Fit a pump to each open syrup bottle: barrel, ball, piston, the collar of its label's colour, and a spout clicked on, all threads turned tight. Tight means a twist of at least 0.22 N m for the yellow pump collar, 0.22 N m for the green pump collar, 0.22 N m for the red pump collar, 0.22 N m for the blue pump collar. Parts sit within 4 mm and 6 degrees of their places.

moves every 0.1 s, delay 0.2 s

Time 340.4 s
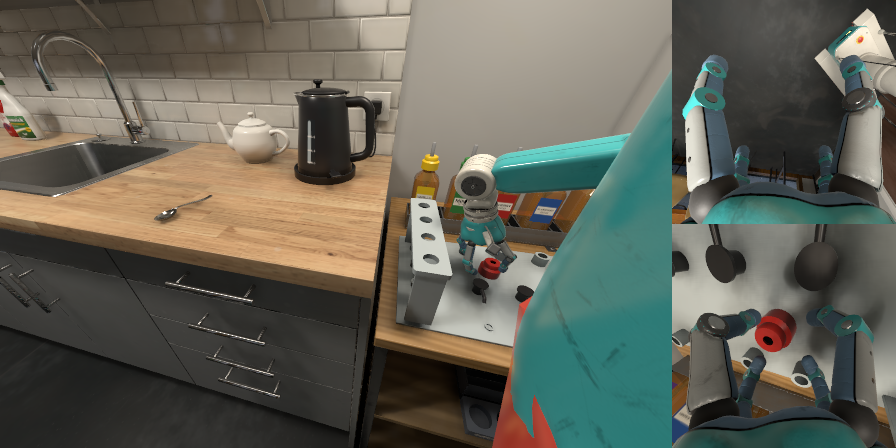C533 R588596357532595496453519586063t500462623i538500623m500538623r461500623e616515312 L369534244500600500568500574126t500573623i573500623m500427623r427500623e383482173 E453533

R509495497502500517500i501500500
R508495498502500514500
R505496499501500508500m500500499
R501498500
Ri499500500
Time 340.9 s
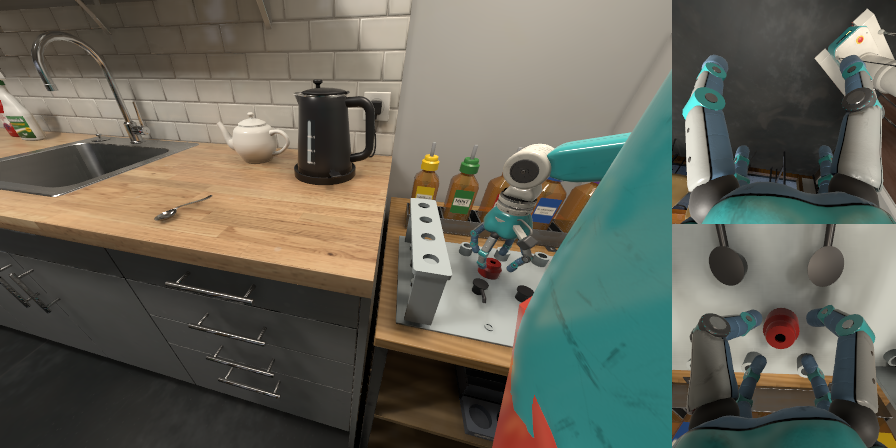C533 R592593356503600501449501586062t500463623i538500623m500538624r462500623e626509301 L369534244500600500568500574126t500573623i573500623m500427623r427500623e383482174 E453533

hold
R501501499t500501500i497500500m500498500r502500500
R502508500t500506500i492500499m500491499r508500499
R503516501t500502500i498500500m500498500r502500500
R503518501t500506499i490500498m500491498r509500498
